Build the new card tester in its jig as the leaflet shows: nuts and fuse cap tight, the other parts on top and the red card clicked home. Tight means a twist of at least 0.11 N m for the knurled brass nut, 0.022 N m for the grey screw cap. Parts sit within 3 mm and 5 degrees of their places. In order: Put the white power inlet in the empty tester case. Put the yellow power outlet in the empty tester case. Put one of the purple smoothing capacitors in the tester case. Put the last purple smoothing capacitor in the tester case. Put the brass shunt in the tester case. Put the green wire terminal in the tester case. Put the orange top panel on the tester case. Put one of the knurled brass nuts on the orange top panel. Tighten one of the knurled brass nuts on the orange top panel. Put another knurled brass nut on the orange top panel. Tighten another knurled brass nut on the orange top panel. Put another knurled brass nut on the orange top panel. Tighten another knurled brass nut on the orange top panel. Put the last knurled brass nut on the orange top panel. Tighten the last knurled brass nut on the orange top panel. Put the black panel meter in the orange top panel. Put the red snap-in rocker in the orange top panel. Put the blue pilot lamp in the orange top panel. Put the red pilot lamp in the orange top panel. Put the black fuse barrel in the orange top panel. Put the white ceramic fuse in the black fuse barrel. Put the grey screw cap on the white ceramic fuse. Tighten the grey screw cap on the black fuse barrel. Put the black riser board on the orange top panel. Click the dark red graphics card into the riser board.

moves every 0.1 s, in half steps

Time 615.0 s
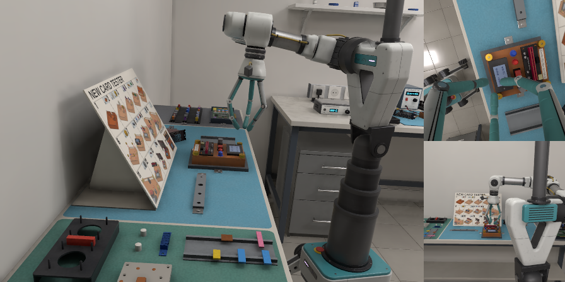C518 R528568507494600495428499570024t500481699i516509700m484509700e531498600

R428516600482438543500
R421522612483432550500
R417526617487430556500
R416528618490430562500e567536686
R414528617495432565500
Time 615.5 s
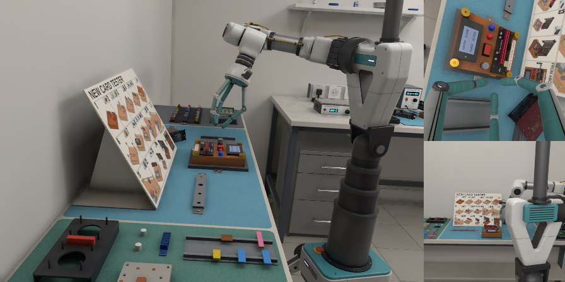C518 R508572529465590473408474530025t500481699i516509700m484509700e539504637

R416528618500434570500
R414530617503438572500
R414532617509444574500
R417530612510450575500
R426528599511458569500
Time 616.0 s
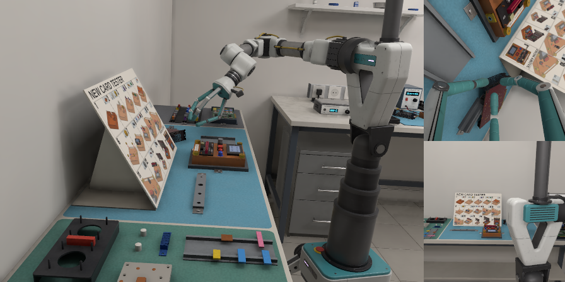C518 R488578554440565453430429490025t500481699i516510700m484509700e561514669

R438526580510468559500
R457530557509478543500
R475534534506488528500
R490526515504494513500
hold
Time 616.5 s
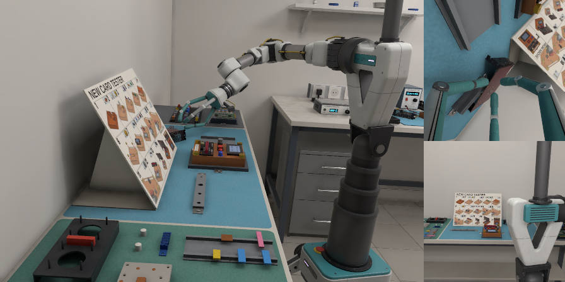C518 R478584566431548446457413476025t500481699i516509700m484509700e571519677

hold
hold
R494504490
R484510483
R474516475e469502477
R469518473
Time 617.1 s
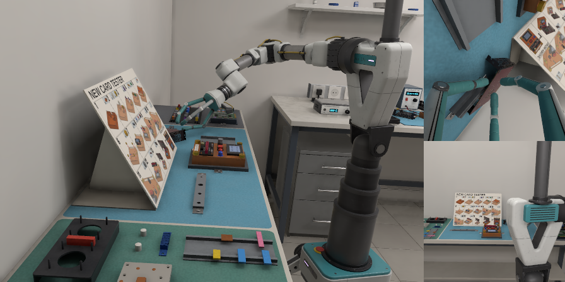C518 R475586564431548446458413476025t500481699i516510700m484509700e568520675

R473518474
R475516478
R483512485
R488506489
hold
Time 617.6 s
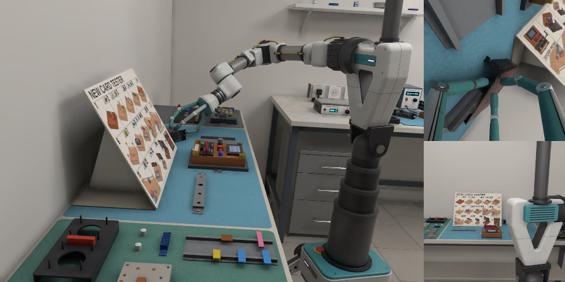C518 R470589560431548446458413476025t500481699i516510700m484509700e562521671

R500500496
hold
hold
Rt500505500i495497500m505497500
hold
Ri495497500
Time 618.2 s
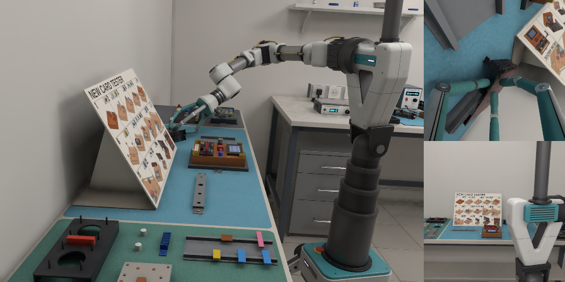C518 R469589560431548446458413476017t500485699i513509700m487507700e562521670

Rt500505500i495496499m505497500
Ri495496499m505498500
Rt500505500i495495499m505497500
Rt500505500m500500499
Rt500505500i496495499
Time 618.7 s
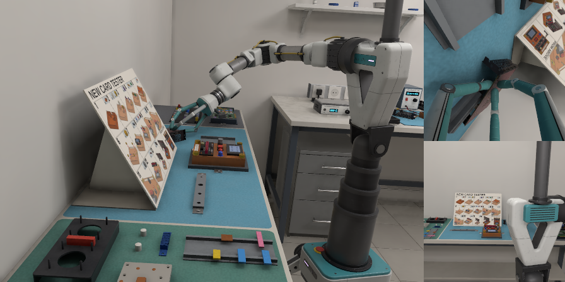C518 R469589560431548446458413476007t500492700i509508700m492505699e562521670

Rt500499500i496495500m498500500
Rt500499500
Ri496494499
Rt500502499i498495498m502499499
R501500498t500509497i490491495m510494496
Rt500515494i483486491m517490492
Rt500518493i480484490m519488491
Ri483485491
Rm517488492
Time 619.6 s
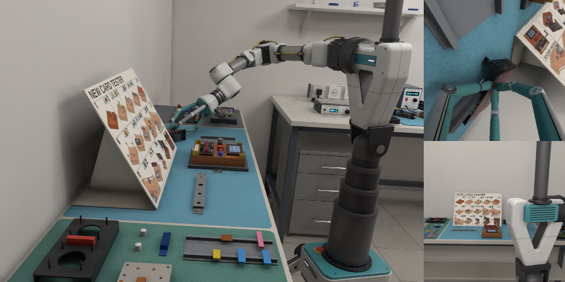C518 R469589560431548446458412476001t500493699i502506699m494505698e562521670

Ri485485492
Rm517487492
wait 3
R502496496504500497500m516487492
R500490496507500495500
R497478492514500491500
R494462490520500488500
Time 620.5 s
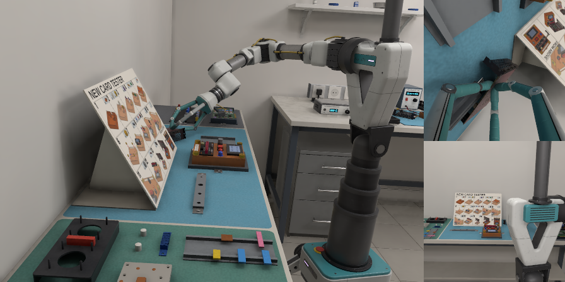C518 R469588559432551448456414473001t500493699i502506699m494504698e561519669

R491446486525498482500i486485492m516486492
R487434482533496476500m518490492
R483428480537498472500i483486491
R483426477537500468500i483487491e451418429
R482426475536506462500
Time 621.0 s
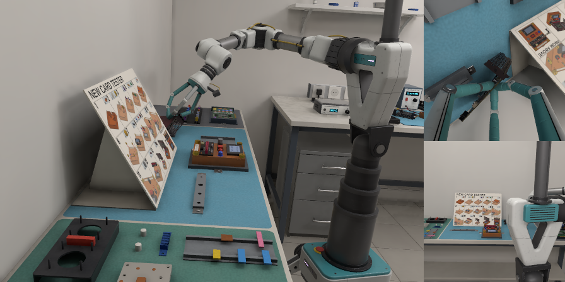C518 R466577557443572461443431455000t500494699i502504698m494503698e552503659

R480428474533514459500
R477432470532524456500
R472436467533532454500
R470436466535538455500
R468438465537542456500
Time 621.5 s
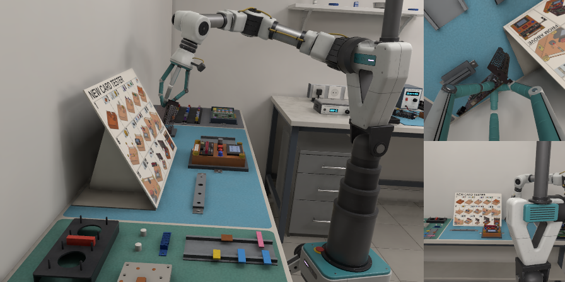C518 R461564553470595493416470456000t500495698i502505698m494503698e539489632

R471442469536540460500
R472450472534538466500
R478460477527532474500
R486470484521524482500
R493478492514514490500
